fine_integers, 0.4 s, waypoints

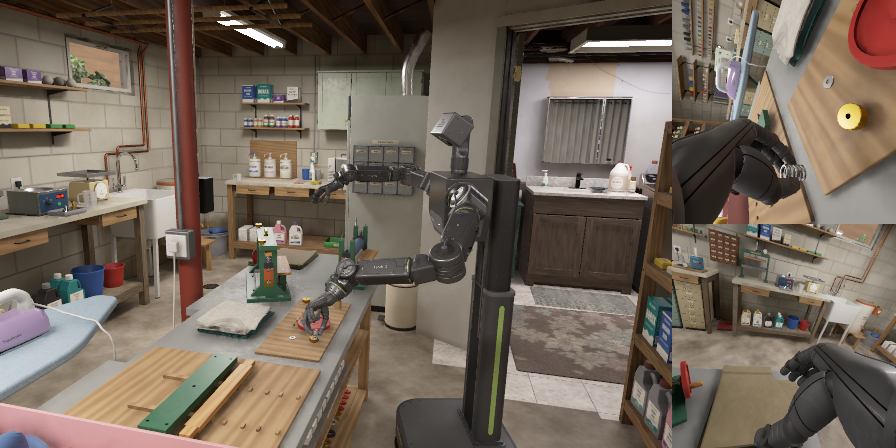R 575 -504 312, 36 30 -88, 74 -67 7, 64, tips 13 1 104, 18 77 106, 3 78 106, -10 78 102, -23 77 91. L 568 446 78, 1 51 -86, -100 3 0, 12, tips 12 -28 104, 20 -52 106, 5 -52 105, -8 -33 49, -18 -33 45. Base. Camera 545 1728 667, -2 -98 -20, -100 2 2
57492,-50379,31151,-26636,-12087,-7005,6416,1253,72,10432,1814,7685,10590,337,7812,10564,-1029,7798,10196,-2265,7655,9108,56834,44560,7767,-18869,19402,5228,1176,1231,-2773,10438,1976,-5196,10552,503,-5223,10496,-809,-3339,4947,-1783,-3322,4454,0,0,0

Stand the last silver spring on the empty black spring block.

57507,-50377,31140,-26637,-12089,-7000,6382,1245,84,10434,1810,7703,10588,335,7794,10564,-1025,7803,10192,-2329,7962,8973,56803,44551,8245,-18886,19408,5244,0,1317,-3585,10174,1935,-4781,10370,502,-4834,10390,-812,-3417,4865,-1797,-3477,4329,1,1,3
